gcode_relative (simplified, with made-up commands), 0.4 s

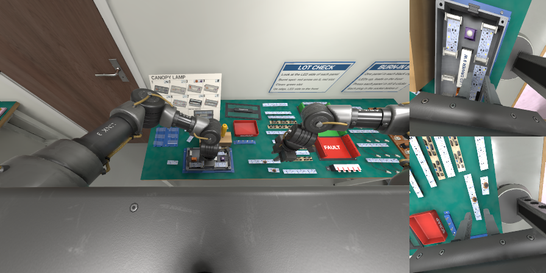R 355 -351 142, 0 0 -100, -100 -1 0, 27. L 348 -22 62, 0 0 -100, -100 -1 0, 24. Base. Camera 116 0 782, 48 0 -88, 0 -100 0

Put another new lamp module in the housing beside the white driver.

T2 G91 G1 X0.0 Y0.1 Z-6.2 A0.0 B0.0 C0.0 S18.2
